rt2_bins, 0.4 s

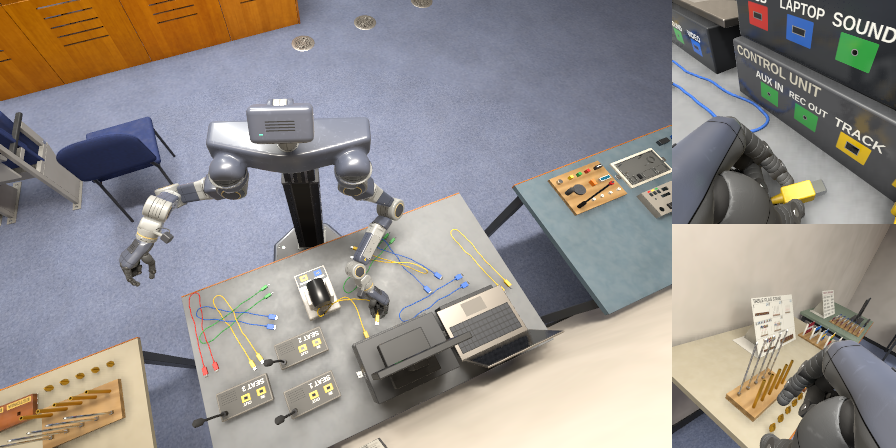R 411 -470 429, 47 -3 -88, 61 -72 34, 16, tips 15 25 125, 15 69 126, 7 44 74, -10 40 66, -21 39 59. L 479 312 14, 61 -9 -79, -15 -99 0, 3, tips 16 -34 124, 16 -60 125, 7 -43 70, -10 -40 61, -21 -40 55. Base. Camera 734 128 1477, -43 1 -90, 4 100 0

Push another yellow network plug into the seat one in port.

0 128 128 128 128 128 128 213 128 128 128 128 128 128 128 128 128 128 128 128 128 128 128 128 128 139 128 128 128 255 128 128 128 128 128 128 128 128 125 128 127 125 127 128 126 128 128 128
